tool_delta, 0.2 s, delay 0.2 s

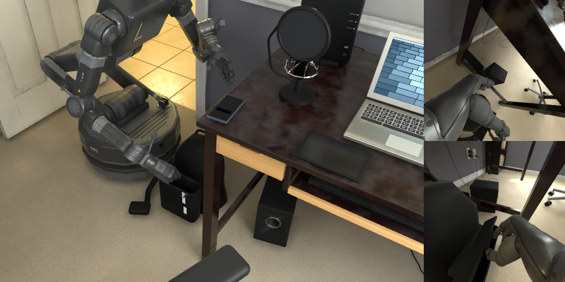R -134 1243 1246, 27 87 42, 84 0 -54, 14, tips 16 26 123, 16 66 124, 7 44 64, -10 41 57, -22 41 52. L 54 868 1463, -17 39 -90, -83 -56 -9, 96, tips 15 12 123, 21 -106 124, 4 -106 125, -13 -107 122, -28 -104 102. Camera 1506, 1 64 77, 100 -2 0

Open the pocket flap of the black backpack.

R554501499500500500496t500503500i500497501m500501500r499501499l500500499 L500500500
